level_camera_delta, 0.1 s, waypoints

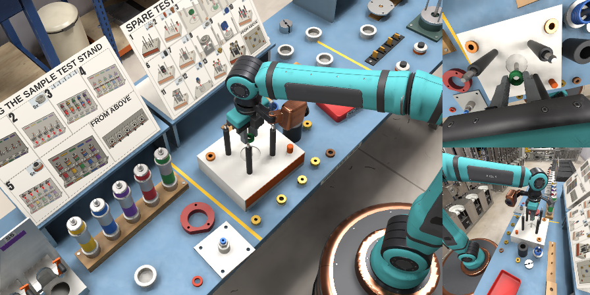R -3 1067 830, 0 100 0, 76 0 65, 26. Camera 1216, -6 80 60, 100 7 0

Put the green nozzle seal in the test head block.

R500541500500501500474
